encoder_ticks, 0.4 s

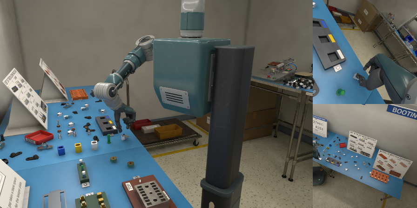R joints 94 7 -118 106 -89 99 7, 391 -10 960, -1 0 -100, 4 -100 0, 16, tips 15 25 124, 15 69 125, 7 44 74, -10 40 66, -22 39 60. Torso joints 794. Base. Camera -353 657 1389, 61 -73 -30, -77 -64 1
3112,2123,702,3255,1030,3175,2123,16,15,25,124,15,69,125,7,44,74,-10,40,66,-22,39,60,794,0,0,2048

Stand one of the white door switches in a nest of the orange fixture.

3105,2117,692,3257,1009,3168,2124,16,14,24,124,15,69,125,7,44,73,-10,41,66,-21,39,59,794,0,0,2048
